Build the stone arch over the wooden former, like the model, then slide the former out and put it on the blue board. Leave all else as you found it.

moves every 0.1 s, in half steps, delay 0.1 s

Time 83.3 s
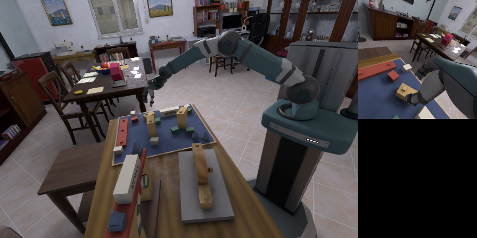C532 R439617490474594478437501578056t515511625i521582626m504583626e548534445

R492538504
R498530502
R500516502500500500500
hold
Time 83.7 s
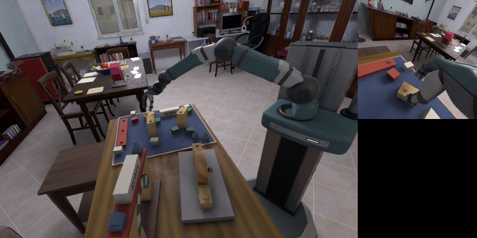C532 R438624491473594478438500578056t515511625i521582626m504583626e545540446

hold
hold
R500500500
R500512498
R500530496
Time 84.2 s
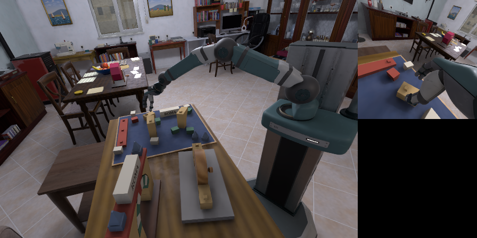C532 R438625491473594478438500578056t515511625i521582626m504582626e545541447

R500544496
R500548498
R500542500
R500534500
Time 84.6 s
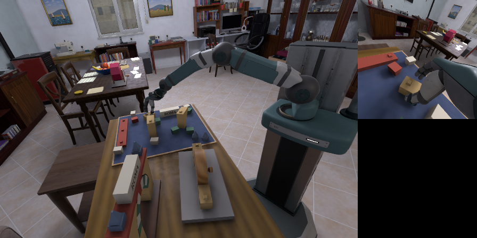C532 R438634491473594478438500578056t515511625i521582626m504583626e543544447

R500522500
hold
hold
hold
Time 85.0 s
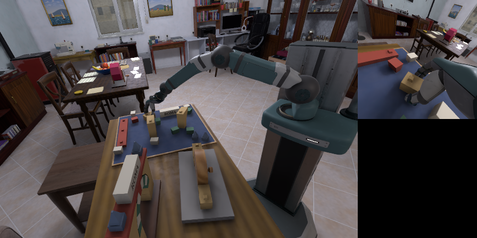C532 R438638491473594478438500578056t515511625i521582626m504583626e542547448

R500500500
Rt500506500i500496500m500494500
hold
Ri500495500
Rt500504500i500495500m500494500
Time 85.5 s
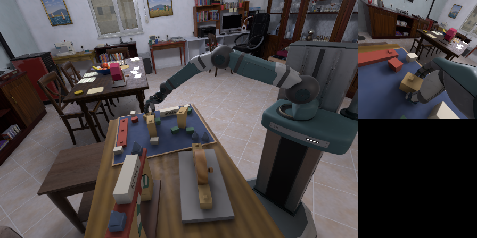C532 R438638491473594478438500578047t515516625i521579626m504578626e542547448

Rt500504500i500494500m500494500
Rt500504500i500494500m500494500
Rt500504500i500493500m500499500
Rt500501500i500493500m500500499
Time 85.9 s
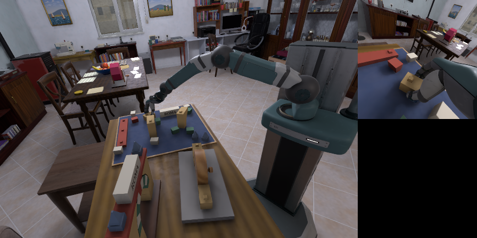C532 R438638491473594478438500578038t515519625i521572626m505572626e542547448

Rt500503499i500497499m500497499
Rt501512498i499493498m500494498
Rt502520496i499489497m500492498
Rt502521495i499488497
